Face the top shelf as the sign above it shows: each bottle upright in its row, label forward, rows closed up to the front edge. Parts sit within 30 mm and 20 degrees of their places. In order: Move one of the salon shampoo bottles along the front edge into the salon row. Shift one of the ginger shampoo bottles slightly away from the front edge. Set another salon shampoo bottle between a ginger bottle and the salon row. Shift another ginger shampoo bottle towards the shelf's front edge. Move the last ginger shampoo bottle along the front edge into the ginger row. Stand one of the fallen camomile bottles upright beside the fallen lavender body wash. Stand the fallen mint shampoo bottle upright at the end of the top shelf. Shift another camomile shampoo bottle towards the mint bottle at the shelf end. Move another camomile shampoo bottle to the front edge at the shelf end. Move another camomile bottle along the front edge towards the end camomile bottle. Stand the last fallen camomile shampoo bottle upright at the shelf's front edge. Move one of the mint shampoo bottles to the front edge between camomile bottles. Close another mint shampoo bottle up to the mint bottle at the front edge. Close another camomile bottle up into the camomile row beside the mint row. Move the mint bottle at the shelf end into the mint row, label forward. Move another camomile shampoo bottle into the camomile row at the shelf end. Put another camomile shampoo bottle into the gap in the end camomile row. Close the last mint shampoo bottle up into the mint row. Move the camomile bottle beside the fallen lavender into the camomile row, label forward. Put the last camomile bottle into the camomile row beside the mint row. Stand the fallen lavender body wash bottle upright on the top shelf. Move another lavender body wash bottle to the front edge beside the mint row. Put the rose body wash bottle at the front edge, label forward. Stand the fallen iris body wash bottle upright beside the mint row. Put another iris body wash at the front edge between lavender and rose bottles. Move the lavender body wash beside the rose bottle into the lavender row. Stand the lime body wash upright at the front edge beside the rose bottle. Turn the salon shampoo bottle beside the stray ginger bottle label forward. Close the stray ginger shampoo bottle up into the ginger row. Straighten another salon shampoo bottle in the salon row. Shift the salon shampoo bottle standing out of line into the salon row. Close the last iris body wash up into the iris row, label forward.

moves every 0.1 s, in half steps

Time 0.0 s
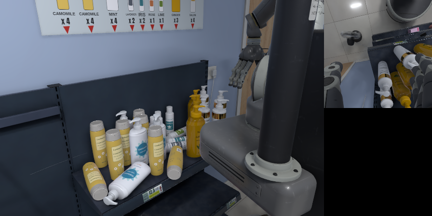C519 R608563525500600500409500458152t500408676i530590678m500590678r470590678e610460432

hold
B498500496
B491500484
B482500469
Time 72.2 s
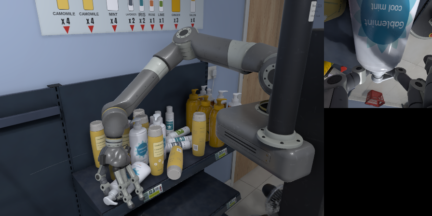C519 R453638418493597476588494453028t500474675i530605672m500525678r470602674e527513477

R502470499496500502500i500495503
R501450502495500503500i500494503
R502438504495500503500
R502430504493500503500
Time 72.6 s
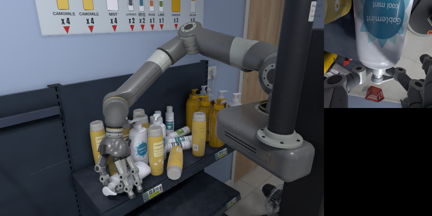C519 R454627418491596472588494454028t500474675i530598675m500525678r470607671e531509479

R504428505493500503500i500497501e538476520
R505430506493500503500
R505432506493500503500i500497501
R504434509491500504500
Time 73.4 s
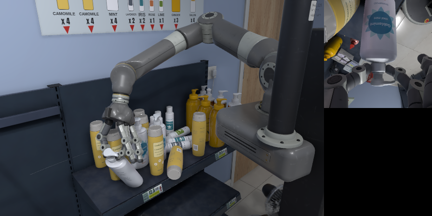C519 R456598423484590459589495454027t500474675i530594676m500524678r470607671e550500488

R515456528481500511500
R514466526478500510500
R509478516476500511500
R503486507477500513500
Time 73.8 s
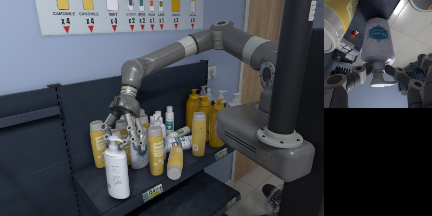C519 R459592427476580444589495455026t500475675i530594676m500524678r470607671e564508495

R502492504486500509500
R503494501495500503500
hold
hold
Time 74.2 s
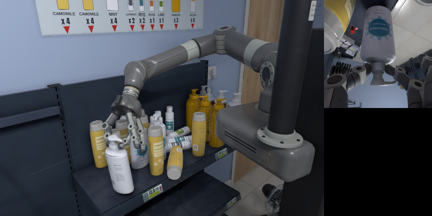C519 R459592427474576441589496455026t500475675i530594676m500524678r470607671e568513497

hold
R501496502
hold
hold
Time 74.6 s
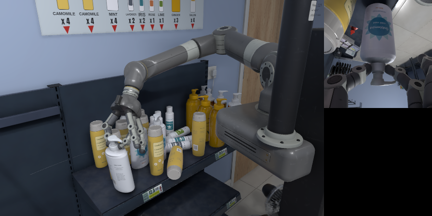C519 R459592427474576441589496455026t500475675i530594676m500524678r470607671e568513497

hold
R486488504498510501500e503504501
R472484511495522504500
R458488519484534512500
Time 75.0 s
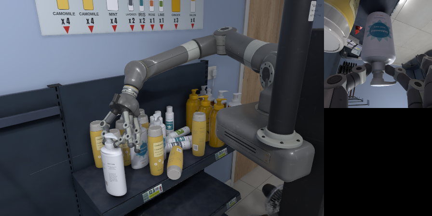C519 R454590429466574442584496446026t500475675i530594676m500524678r470607671e568514497

R446498527475542522500
R443506533473546528500
R443510533474546530500
R452518529484540523500
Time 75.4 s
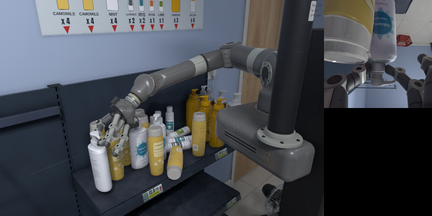C519 R440592436435554446562497422026t500475675i530594676m500524678r470607671e577528500

R464522523492530512500
R481522511496518506500
R493522503499508503500t500520493m500468486
R501512502t500507498m500488497
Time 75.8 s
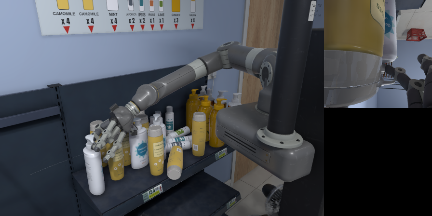C519 R436597438427550453553498415026t500475675i530594676m500524678r470607671e575528499

Rt500499500m500501500
Rt500498500m500502500
Rt500497499m500502499
Rt500496500m500502499
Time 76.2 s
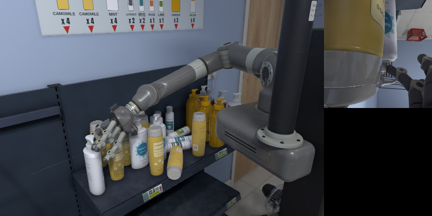C519 R436597438427550453553498415033t500472675i530594676m500528678r470607671e575528499

Rt500495500i500514492m500504499r500508494
Rt500495501i500520489r500511492
Ri500520488r500509493
Ri500517488m500501501
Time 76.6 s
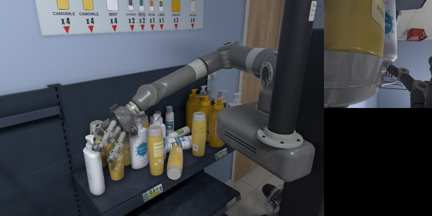C519 R436597438427550453553498415041t500467676i530614665m500532677r470615665e575528499

Ri500511491r500509492
Ri500507494r500509493
Ri500504497
R500500500
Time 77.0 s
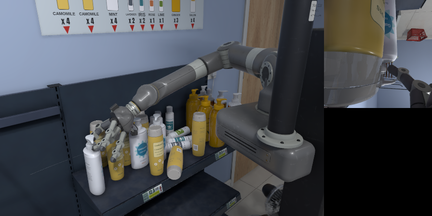C519 R436597438427550453553498415042t500467676i530624657m500532678r470624658e575528499

Rr500501499
hold
R500500500
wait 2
R509492505
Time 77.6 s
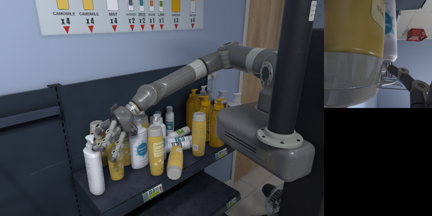C519 R436597438427550453553498415042t500467676i530625657m500532678r470624657e575529499

R517484512
R515476513502500499500
R509474511
R510482507500502500500
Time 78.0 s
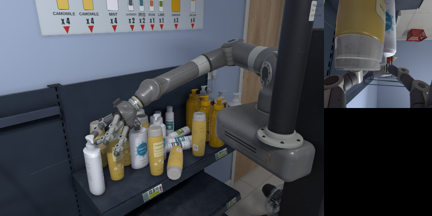C519 R439592441427551454552498415042t500467676i530625657m500532678r470625657e579526500

R518492505500504500500
R521500508500502500500
R518502511498498501500
R510502508498496501500
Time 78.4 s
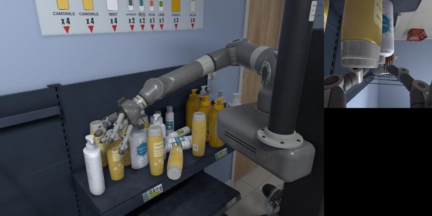C519 R443592443427550454552498415042t500467676i530625657m500532678r470625657e584526500

hold
hold
hold
Rt500499500
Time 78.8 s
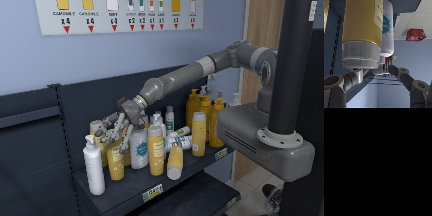C519 R443592443427550453553498415042t500467676i530625657m500532678r470625657e585528500

Rt500491503i500495504m500508502r500495504
Rt500472506i500486511m500526505r500485512
Rt500453503i500475516m500546502r500474517
Rt500451497i500472516m500546497r500472516
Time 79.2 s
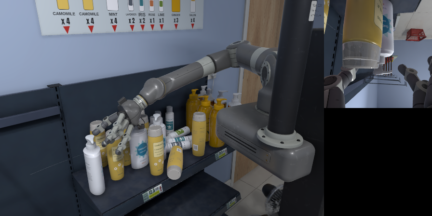C519 R443592443427550453553498415109t500434682i530606671m500567683r470605671e585528500

Rt500466495m500529495r500480510
Rm500516496
Rt500490497
hold
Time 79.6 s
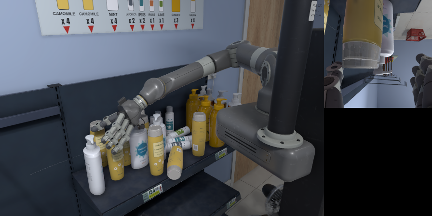C519 R443592443427550454553498415152t500408677i530591678m500590678r470591678e585528500

Rt500502499i500495501m500496500r500495501
R501498502502502499500t500512500i500487501m500488500r500487501
R501496502501504497500i500488500m500489500r500488500
R501496502501504497500t500509499i500490499m500490499r500490499
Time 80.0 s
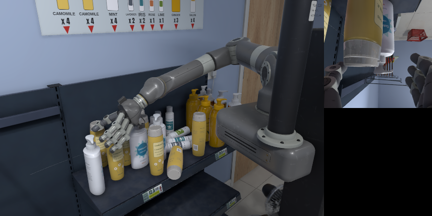C519 R443592443427551455551498414137t500418677i530578679m500578679r470578679e584524500

R501498502501504497500t500507499i500490499m500490499r500490499
R501496502501504497500t500506500i500489500m500489500r500489500
R501494502503504497500t500507500i500488500m500488500r500488500
R500492504503506497500t500507499i500488500m500488500r500488500
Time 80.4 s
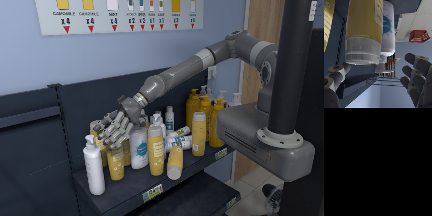C519 R444591444427554458548498412115t500426677i530565678m500564678r470565678e582517499

R500492504502508495500t500508499i500488500m500488500r500488500
R501492506504508494500t500508499i500488500m500488500r500488500
R501490506504510494500t500509500i500495500m500495500r500495500
R501490506503510492500t500510500i500495500m500495500r500495500
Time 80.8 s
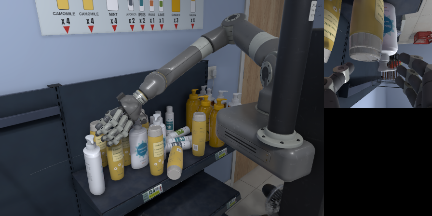C519 R444589445426558465541498409094t500435676i530554678m500553678r470553678e577502495

R501488506503510492500t500511500
R500488509503512492500t500502500i500499500m500499500r500499500
R499488512503512492500t500506500i500495500m500495500r500495500
R499490512505512491500t500502500i500499500m500499500r500499500
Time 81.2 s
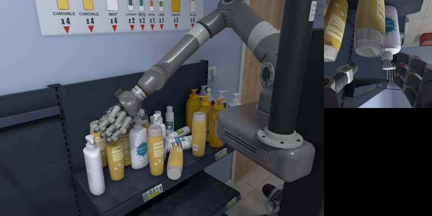C519 R443587448427563472533497406084t500442676i530550678m500549678r470550678e571485487

R499490512504512489500t500505500
R498490510502512490500i500499500m500499500r500499500
R497490512502512490500t500512500i500494500m500495500r500495500
R498490514502512490500t500502500i500501500m500501500r500501500
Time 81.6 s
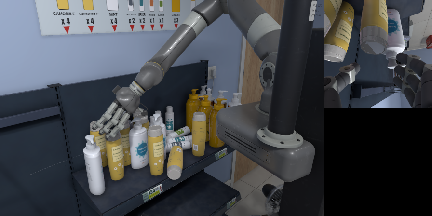C519 R443585450430568480524497403074t500449676i530547678m500547678r470547678e564472478

R498492514502512490500
R497492512502510490500
R495492513502510490500
R496492515500512491500
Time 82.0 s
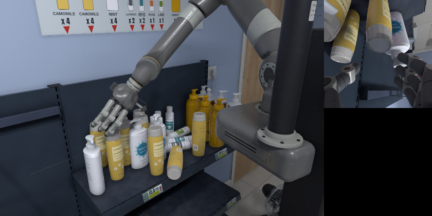C519 R442583454433573486516496401079t500448676i530550678m500550678r470550678e561465470

R497492512500512491500
R497494512502512490500
R495496513502512490500
R492496512500512491500
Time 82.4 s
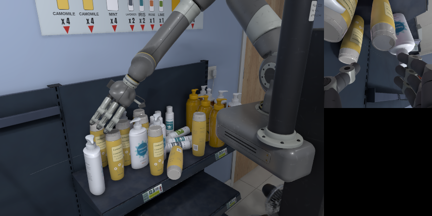C519 R441582457438578493506496400079t500447676i530550678m500550678r470550678e557460463

R494496511500512491500
R494496511500512491500
R493496510500514491500
R494498511500514491500
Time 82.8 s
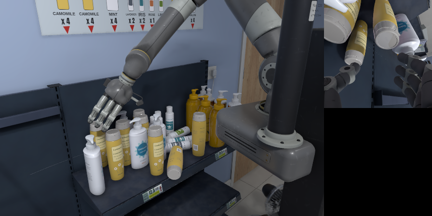C519 R440582459443582498496495400079t500447676i530550678m500550678r470550678e552458457

R491498515501516488500
R485502525500528480500
R478506534499540474500
R473510546496550467500
